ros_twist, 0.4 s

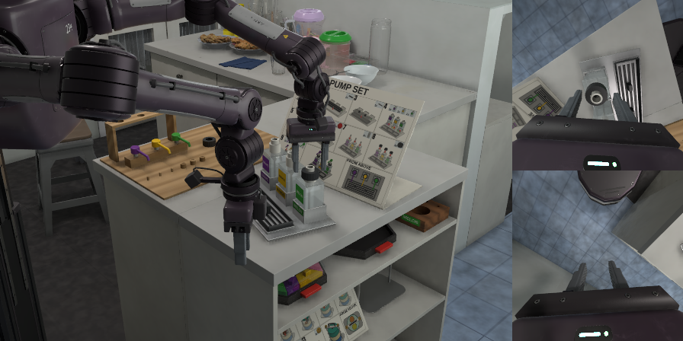R 491 -156 159, 0 0 -100, 4 100 0, 40. L 617 245 151, 0 1 -100, -98 -19 0, 58. Base. Camera 600 -1107 783, -8 90 -43, 100 8 -1

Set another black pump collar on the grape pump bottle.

right_twist: {linear: {x: 0.000, y: -0.001, z: 0.000}, angular: {x: 0.00, y: 0.00, z: 0.00}}
right_gripper: {position: 0.040}
left_twist: {linear: {x: -0.070, y: 0.039, z: 0.087}, angular: {x: 0.00, y: 0.00, z: -0.02}}
left_gripper: {position: 0.058}
cmd_vel: {linear: {x: 0.000, y: 0.000}, angular: {z: 0.000}}
